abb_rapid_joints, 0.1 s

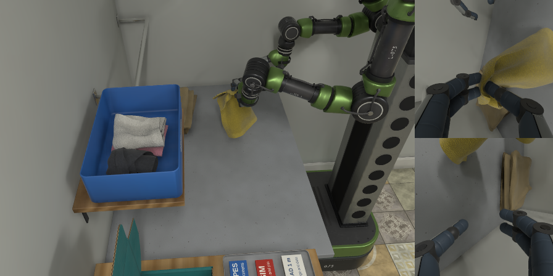R joints -3 -37 129 1 -87 4, 338 -212 167, 71 0 -71, 71 -2 71, 47, tips 0 -32 146, 12 32 147, -12 31 147. L joints -15 -6 112 17 -96 -57, 447 -22 232, 21 -84 -50, -12 49 -86, 1, tips 0 8 142, 12 -11 145, -12 -10 144. Torso joints 722. Base. Camera 574 1041 1001, -1 -73 -68, -100 4 -3
T_ROB_R: MoveAbsJ [-2.8,-36.7,128.7,0.6,-87.0,3.6], vmax, fine, tool0;
T_ROB_R: g_MoveTo 46.5;
T_ROB_R: Set_thumb [0.0,-32.2,145.6];
T_ROB_R: Set_index [11.5,31.6,147.1];
T_ROB_R: Set_middle [-11.5,31.3,147.0];
T_ROB_L: MoveAbsJ [-15.4,-5.7,111.7,17.2,-95.6,-57.3], vmax, fine, tool0;
T_ROB_L: g_MoveTo 1.4;
T_ROB_L: Set_thumb [0.0,8.3,141.8];
T_ROB_L: Set_index [11.5,-10.6,145.2];
T_ROB_L: Set_middle [-11.5,-9.8,144.2];
Set_torso [721.9];
Set_base [0.0,0.0,0.0];

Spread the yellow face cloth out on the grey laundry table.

T_ROB_R: MoveAbsJ [-2.4,-35.1,128.2,3.6,-90.0,9.0], vmax, fine, tool0;
T_ROB_R: g_MoveTo 46.4;
T_ROB_R: Set_thumb [0.0,-32.7,145.5];
T_ROB_R: Set_index [11.5,31.3,147.0];
T_ROB_R: Set_middle [-11.5,31.7,147.0];
T_ROB_L: MoveAbsJ [-14.5,-6.4,111.0,16.9,-94.7,-58.5], vmax, fine, tool0;
T_ROB_L: g_MoveTo 0.0;
T_ROB_L: Set_thumb [0.0,-7.7,133.7];
T_ROB_L: Set_index [11.5,2.9,138.7];
T_ROB_L: Set_middle [-11.5,4.1,138.2];
